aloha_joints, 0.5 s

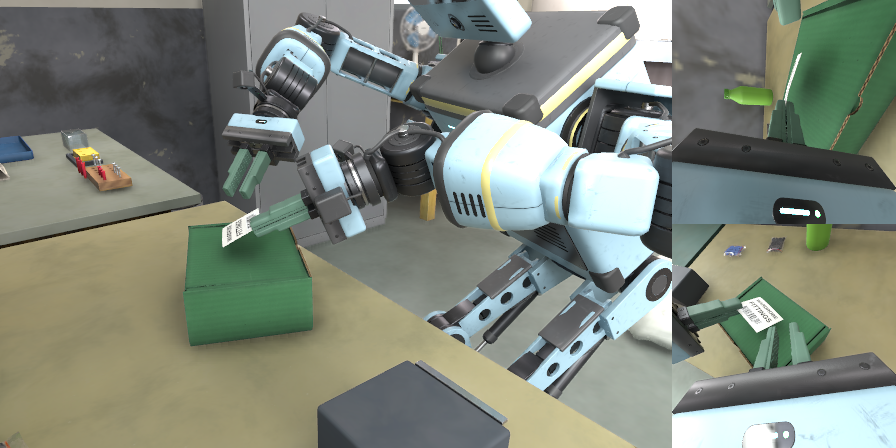R joints 152 17 -110 93 77 -32 45, 643 71 916, 56 58 -60, 73 -68 2, 17. L joints 135 55 -96 123 29 -55 -11, 637 182 899, 89 -25 -39, -39 5 -92, 0. Torso joints 232. Base. Camera 766 787 1143, -33 -87 -37, -93 36 0
[2.349, 0.958, -1.682, 2.149, 0.511, -0.954, -0.184, 0.00, 2.659, 0.295, -1.924, 1.626, 1.340, -0.556, 0.792, 0.15, 0.232, 0.000, 0.000, 0.000]

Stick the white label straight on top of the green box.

[2.338, 0.922, -1.699, 2.118, 0.615, -0.977, -0.220, 0.00, 2.606, 0.174, -1.902, 1.508, 1.314, -0.568, 0.812, 0.15, 0.232, 0.000, 0.000, 0.000]
